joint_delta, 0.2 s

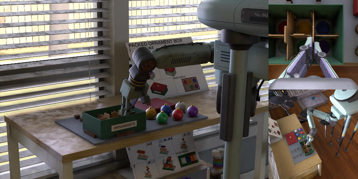R joints 53 101 -83 131 76 -81 79, 685 93 75, 45 2 -89, 3 -100 -1, 2. Torso joints 607. Base. Camera -664 948 558, 81 -54 -24, -55 -83 0

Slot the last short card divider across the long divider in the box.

R500498496501496501502515
